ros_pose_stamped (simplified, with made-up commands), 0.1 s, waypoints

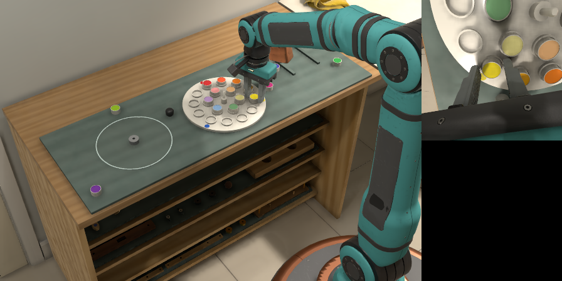R 598 87 39, 0 0 -100, 85 52 0, 35. Camera -590 687 1123, 68 -26 -69, -38 -93 -2
pose: {position: {x: 0.5978, y: 0.0870, z: 0.0386}, orientation: {x: 0.487, y: 0.873, z: 0.001, w: 0.001}}
gripper: {position: 0.0345}

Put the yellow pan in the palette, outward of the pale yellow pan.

pose: {position: {x: 0.5978, y: 0.0870, z: 0.0386}, orientation: {x: 0.487, y: 0.873, z: 0.002, w: -0.001}}
gripper: {position: 0.0330}
